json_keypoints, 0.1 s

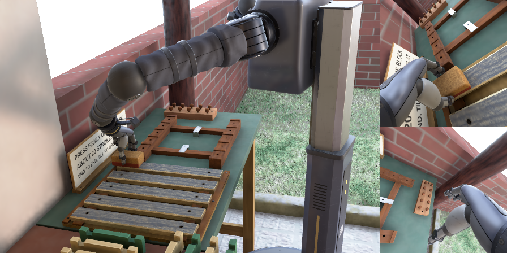R 410 -253 284, 0 0 -100, 100 0 0, 96, tips 15 -12 123, 21 106 124, 4 106 125, -13 107 122, -28 104 102. L 493 277 43, 0 0 -100, -28 96 0, 48, tips 15 -15 124, 24 -77 125, 6 -77 125, -10 -43 56, -22 -42 51. Base. Camera -424 1211 691, 52 -76 -39, -83 -55 -5
{"right": {"points": [410.2, -252.7, 403.6, 352.0, -252.6, 283.7, 468.0, -252.7, 283.5], "thumb": [14.9, -12.0, 123.1], "index": [21.1, 105.7, 124.2], "middle": [3.9, 106.3, 125.3], "ring": [-12.5, 106.7, 121.6], "little": [-28.2, 104.4, 102.2]}, "left": {"points": [492.3, 276.1, 162.9, 483.0, 309.0, 42.9, 502.0, 244.0, 42.8], "thumb": [15.3, -14.6, 124.3], "index": [23.7, -77.5, 125.2], "middle": [6.3, -77.2, 124.9], "ring": [-9.9, -43.3, 55.7], "little": [-21.8, -42.0, 50.8]}, "base": [0.0, 0.0, 0.000]}

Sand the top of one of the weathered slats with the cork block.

{"right": {"points": [408.6, -251.5, 404.8, 350.5, -251.4, 284.8, 466.5, -251.5, 284.8]}, "left": {"points": [412.1, 256.0, 156.7, 404.9, 281.6, 36.8, 419.6, 230.7, 36.7], "thumb": [19.6, -58.5, 109.4], "index": [21.7, -55.1, 120.1], "middle": [6.3, -55.0, 117.9], "ring": [-10.0, -42.7, 55.9], "little": [-21.4, -41.6, 51.2]}}
